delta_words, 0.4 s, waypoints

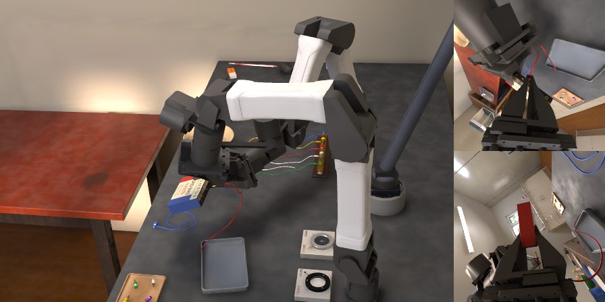R -118 812 1154, -80 13 -59, 29 94 -20, 21. L -69 782 1105, -20 91 35, -2 36 -93, 5. Camera 1764, -4 54 84, 100 7 0

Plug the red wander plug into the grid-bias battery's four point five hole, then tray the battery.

R close 10 L left 8 down 4 tipaway 0 close 5
